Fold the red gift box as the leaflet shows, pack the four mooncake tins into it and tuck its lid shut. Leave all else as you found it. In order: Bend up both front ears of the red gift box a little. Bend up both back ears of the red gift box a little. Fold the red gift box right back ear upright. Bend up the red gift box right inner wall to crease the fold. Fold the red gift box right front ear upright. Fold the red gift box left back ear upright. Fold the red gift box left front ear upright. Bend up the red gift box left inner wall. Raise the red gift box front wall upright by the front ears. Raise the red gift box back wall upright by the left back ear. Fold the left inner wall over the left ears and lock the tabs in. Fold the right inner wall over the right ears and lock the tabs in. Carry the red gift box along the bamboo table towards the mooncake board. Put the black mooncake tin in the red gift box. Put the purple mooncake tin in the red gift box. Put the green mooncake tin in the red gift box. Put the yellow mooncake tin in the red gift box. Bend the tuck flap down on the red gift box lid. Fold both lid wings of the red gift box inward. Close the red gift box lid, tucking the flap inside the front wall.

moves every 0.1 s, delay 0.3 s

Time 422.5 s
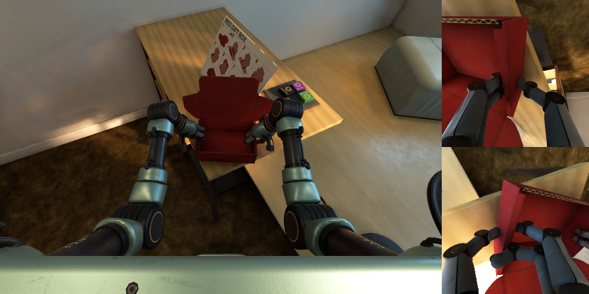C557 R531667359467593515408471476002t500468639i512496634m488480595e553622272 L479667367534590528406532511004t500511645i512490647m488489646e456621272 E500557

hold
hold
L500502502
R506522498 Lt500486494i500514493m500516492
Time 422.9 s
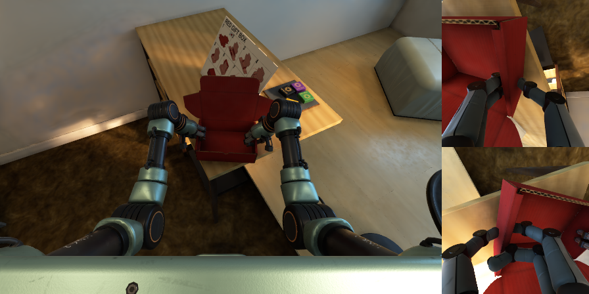C557 R531667360468593516407473475003t500466638i512494632m488478593e553622273 L479667367534590529406532511004t500511645i512490647m488489646e456621273 E500557

R505516498 Lt500495498i500505498m500506498
R504510498 Lt500501500i500499500m500499500
R503504498 Lt500502500i500498500m500498500
R503500498 Lt500504500i500498500m500497500
R502500499m500504505 Lt500505500i500497500m500497500
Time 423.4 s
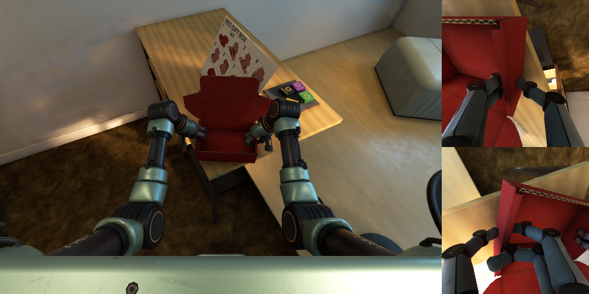C557 R531667360469594516407473476003t500466639i512494632m488477593e552622273 L479667367534590529406532511005t500511645i512489647m488488646e456621272 E500557

R501500498i500490491m500507507 Lt500512500i500487499m500488499
Rm500509508 Lt500511501i500486499m500488500
Rm500509509 Lt500509500i500490499m500493500
Rm500506508 Li500497500
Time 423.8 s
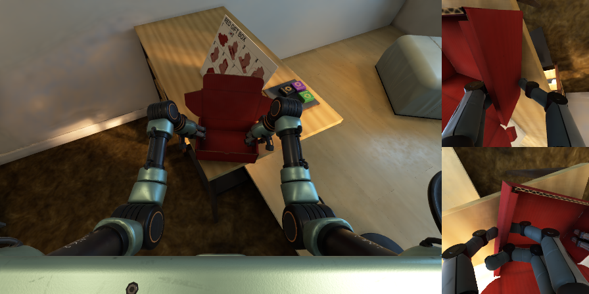C557 R530666358468594514407472476001t500465640i512493632m488475594e552622271 L478668366533590528406532511012t500514645i512486647m488484647e455621270 E500557

R500500499m500501506 Lt500502500
Rt500492501i500515510m500495501
Rt500486502i500521512m500490498
Rt500473504i500521511m500490497
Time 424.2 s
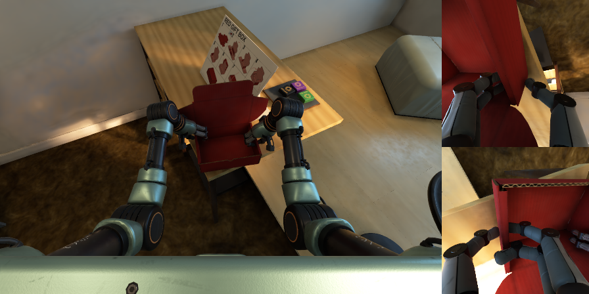C557 R530666357466593513408470476004t500467640i512493632m488484601e553622271 L478667366533590528406532511034t500525645i512474646m488475646e455621270 E500557

Rt500483503i500523508m500491494
Rt500497502i500521504m500494491
Rt500507501m500499492
Rt500509500m500504495
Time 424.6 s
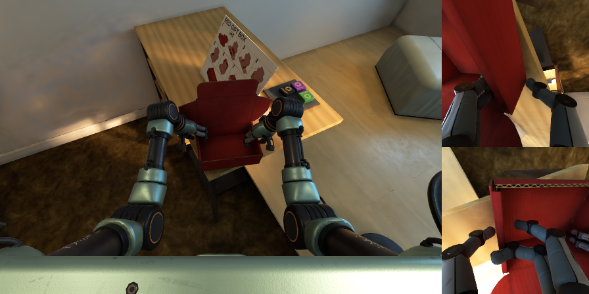C557 R530666357466593513408470476022t500454642i512509642m488477600e553622271 L478667366534590528406532511034t500526645i512475646m488475646e455621270 E500557

Rt500507499m500506501
Ri500501500m500505505
Rt500504499m500503506
Rt500503499
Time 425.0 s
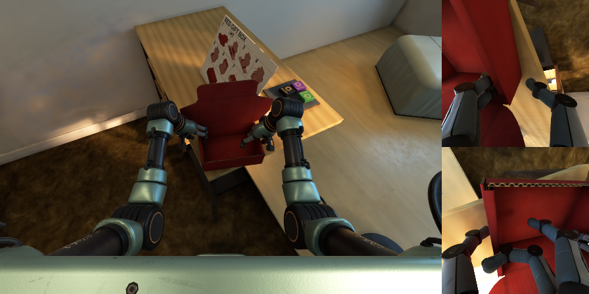C557 R530666357466593513408470476033t500451644i512529646m488473591e553622270 L478667366533590528406532511034t500526645i512475646m488475646e455621270 E500557

hold
hold
Rt500502497m500500501
Rt500499497m500500502
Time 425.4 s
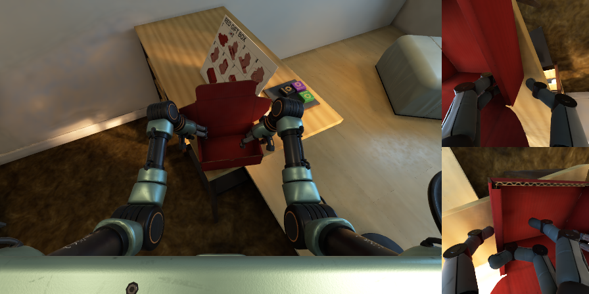C557 R530666357466593513408470476031t500456643i512530646m488478596e553622271 L478667366534590528406532511034t500526645i512475646m488475646e455621270 E500557

R499499500t500497496
Rt500499497m500500503
Rt500502500
R500500499t500503502m500500501
Rt500502503
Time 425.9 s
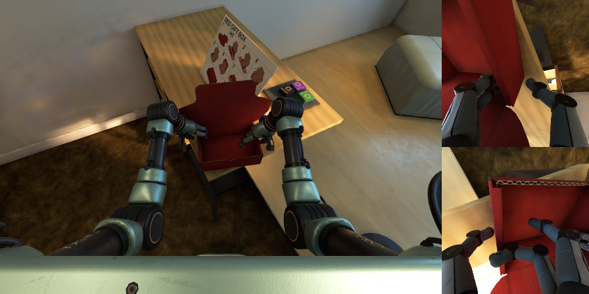C557 R530666358466593513408470476031t500456639i512530646m488478598e553622271 L478668366534590528406532511034t500526645i512475646m488475646e455621270 E500557

R500499499t500502503m500501499 L500498499
R500493499t500505501m500501498 L500493499
R500485499t500509499m500501497 L500485499
R499472497t500506498m500500499 L500471496500500499500
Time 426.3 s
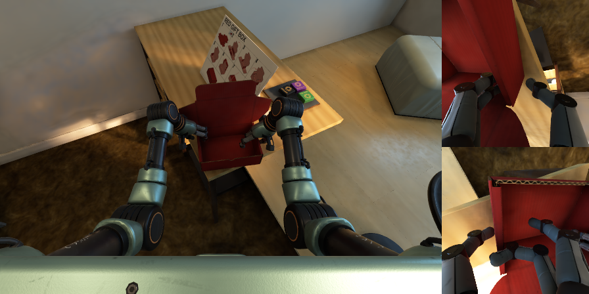C557 R530666358466593513408470476029t500458641i512530646m488478598e553622271 L478667366534590528406532511034t500526645i512475646m488475646e455621270 E500557

R500462495t500501497 L499460492500500498500
R502461490t500496496m500499501 L494456486
R504466487t500495499 L490460483
R503480491t500495502 L493474488
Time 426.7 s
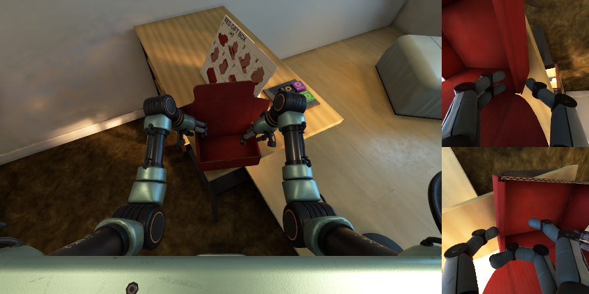C557 R530658357466593513408470476023t500464640i512530646m488479596e552621271 L478658365534590528406533511034t500526645i512475646m488475646e456621270 E500557

R501493497t500496504
L500499500
R500500500t500498502
hold
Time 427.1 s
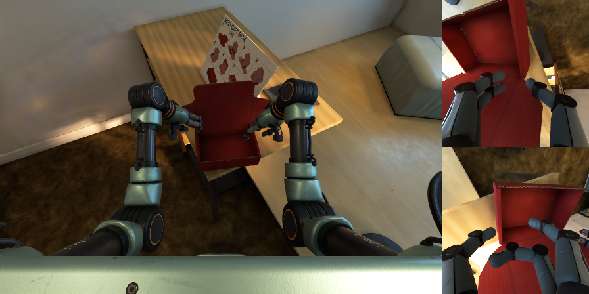C557 R531646354466593513408470476028t500459639i512530646m488478597e552621272 L475645360535589528406533511034t500526645i512475646m488475646e455622269 E500557

hold
hold
R500499498t500501500
hold
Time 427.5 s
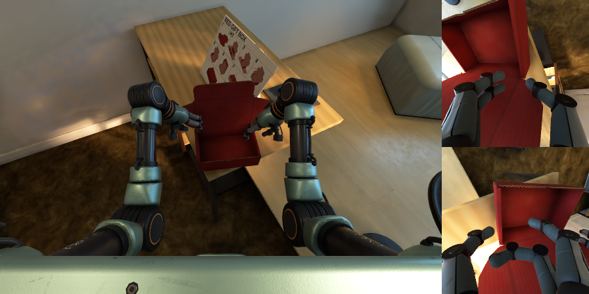C557 R531646353466593513408470476031t500456642i512530646m488478597e552621272 L475645360535589528406533511034t500526645i512475646m488475646e455622269 E500557

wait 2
R500499499t500499501i500502501m500501506
Rt500491503i500513503m500513529
Rt500480505i500524503m500543549
Rt500476504i500537501m500576546
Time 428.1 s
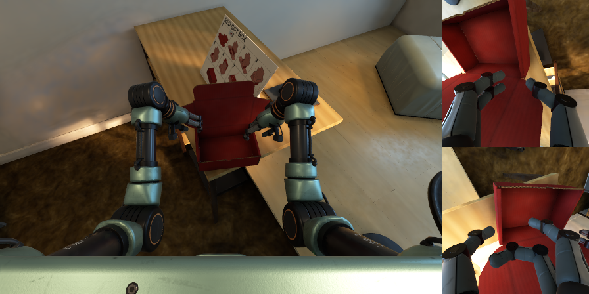C557 R531646353466593513408470476030t500457642i512530646m488478597e552621271 L475645360535589528406533511034t500526645i512475646m488475646e455622269 E500557

Rt500478501i500533498m500577526
Rt500486499m500561503
Rt500493498m500533494
hold
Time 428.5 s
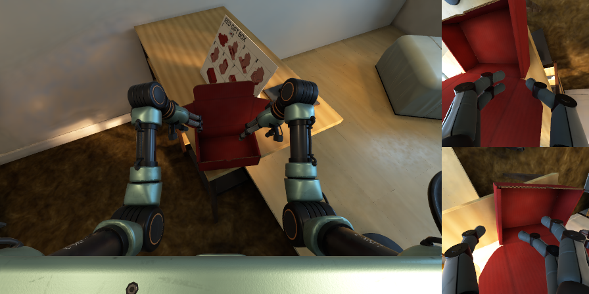C557 R531646353466593513408470476091t500435647i512559650m488527650e552621272 L475645360535589528406533511034t500526645i512475646m488475646e455622269 E500557

hold
Ri500501499 Lt500502501i500498501m500497501
Lt500514504i500486504m500486504
Lt500530505i500470504m500470504
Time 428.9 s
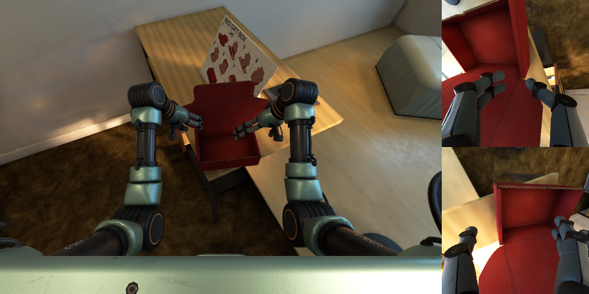C557 R531646353466593513408470476126t500425646i512573647m488573647e552621272 L475645360535589528406533511034t500526645i512475646m488475646e455622269 E500557

Lt500542500i500458500m500458500
Lt500533497
Lt500522495i500478495m500477495
Lt500511497i500490497m500490497
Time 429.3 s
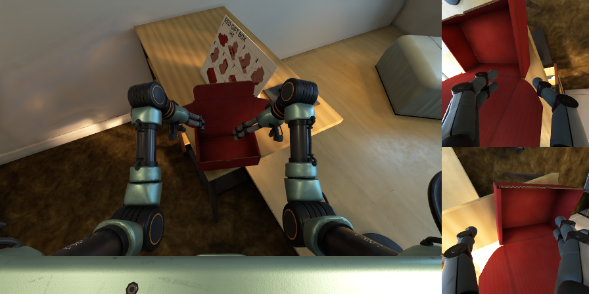C557 R532646353466593513408470476126t500425645i512574647m488574646e552621272 L475645360535589528406533511073t500546651i512455651m488456651e455622269 E500557

Lt500506498
Lt500502499
R500497499 L500497499
R500490499e500491501 L500491499e501491502
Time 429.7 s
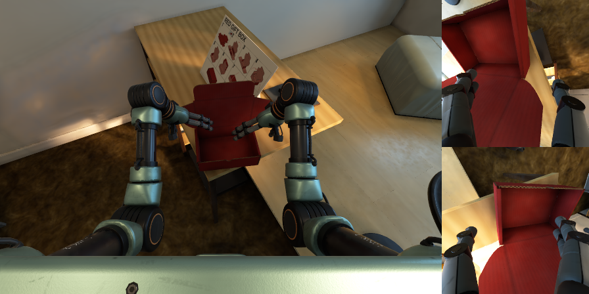C557 R532646353466593513408470476126t500425645i512574646m488574646e552621272 L475645360535589528406533511126t500575646i512427647m488427647e455622269 E500557

R500482499e500482501 L500482499e501482501
R500476499e500478502 L500476499e500477502
R500473498e500477503 L500473498e501477503
R500475499e500478502 L500475498e501478503
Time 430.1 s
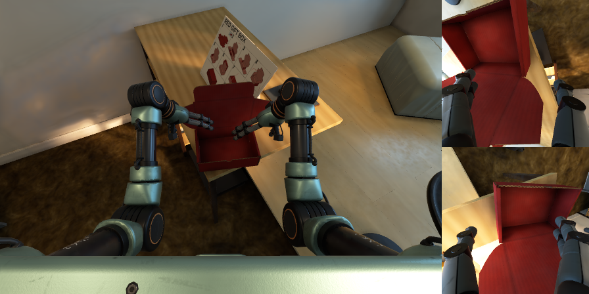C557 R532646353466593513408470476126t500425645i512574646m488574646e552622272 L475645360535589528406533511126t500575645i512426647m488426647e455623269 E500557

R500479499e500479501 L500478499e500478502
R500482499e500480500 L500481499e500479501
R500484499e500480499 L500485499e500480500
Re500488499 L500493499e499488499
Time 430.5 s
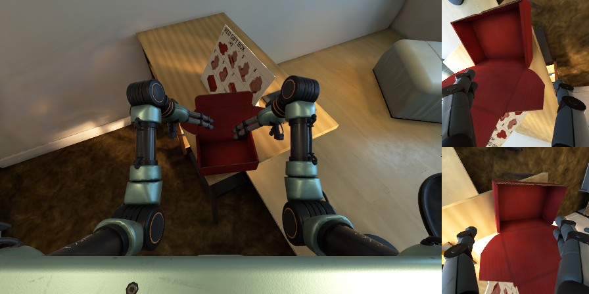C557 R532644353466593513408470476126t500425645i512574646m488574646e552622272 L475643360535589528406533511126t500575645i512426647m488426647e455623270 E500557

hold
R500499499
hold
hold
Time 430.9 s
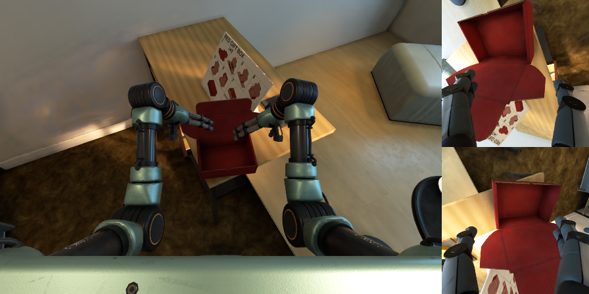C557 R532647353466593513408470476126t500425645i512574646m488574646e552621272 L475645360535589528406533511126t500575645i512426647m488426647e455622269 E500557

R526506492495512499500t500504500i500496500m500496500 Lt500496500i500503500m500503500
R552514484489524499500t500513500i500488500m500488500 Lt500488500i500512500m500511500
R562516480488527499500i500488500m500488500 L501498498500500501500t500488500m500511500
R563514478489527498500t500511500i500489500m500489500 Lt500489500i500511500m500510500
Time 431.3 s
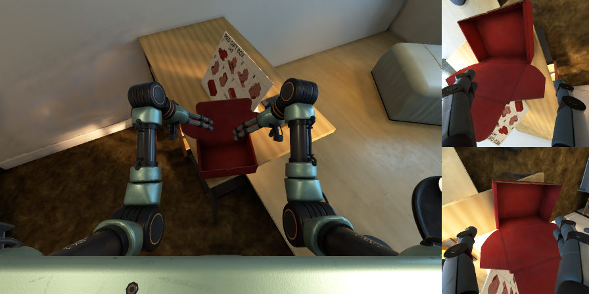C557 R533647353466593513407469478126t500425645i512574646m488574646e552621271 L476645360535589528406533511126t500575645i512426647m488427647e455622269 E500557

R562513476489527497500t500507500i500489500m500489500 Lt500492499i500510499m500510499
R560512475490526497500t500506500i500488500m500488500 Lt500494500i500511500m500510500
R559510474491526497500t500505500i500488500m500488500 Lt500495500i500511500m500511500
R559509473491526497500t500505500i500488500m500488500 Lt500494500i500512500m500512500
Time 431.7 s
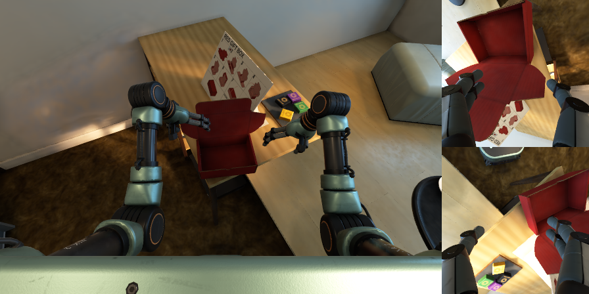C557 R559654344473596508407472522104t500439646i512560647m488560647e572624265 L475645360534590528406533511105t500562646i512439647m488439647e455622269 E500557

R560509472492526497500t500507500i500495500m500495500 Lt500493500i500511500m500511500
R559508472493525496500t500508500i500495500m500495500 Lt500492500i500511500m500511500
R560507472494525495500t500509500i500496500m500496500 Lt500492500i500512500m500512500
R559506472495525495500t500502500i500499500m500499500 Lt500491500i500512500m500512500
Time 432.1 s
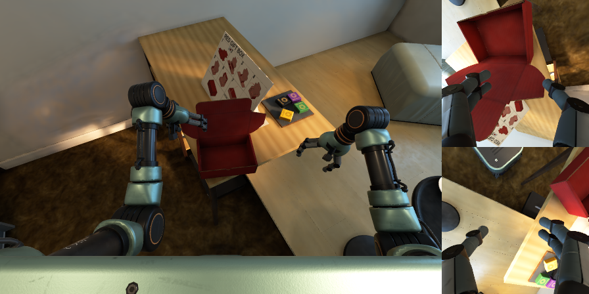C557 R586659333480598504422482560083t500445646i512546647m488546647e598620255 L475645360534590528406533511085t500555646i512453647m488453647e455622269 E500557

R558505472496525494500t500507500i500492500m500492500 Lt500491500i500512500m500512500
R560504472496526494500t500501500i500499500m500499500 Lt500491500i500510500m500511500
R561504473497526494500t500503500 Lt500489500i500506500m500506500
R561504475498527493500t500502500 Lt500488500i500504500m500505500
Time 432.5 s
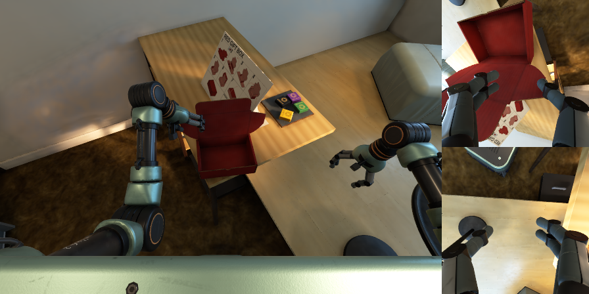C557 R613663321488599501450493586073t500453646i512543647m488543647e619606242 L475645360534590528406533511062t500545646i512466647m488466647e455622269 E500557

R560503476499527492500 Lt500488500
R559502478500526492500 Lt500493498i500508498m500508498
R561501480501527492500 Lt500497500i500501500m500501500
R563500481502528491500 Lt500498500m500499500
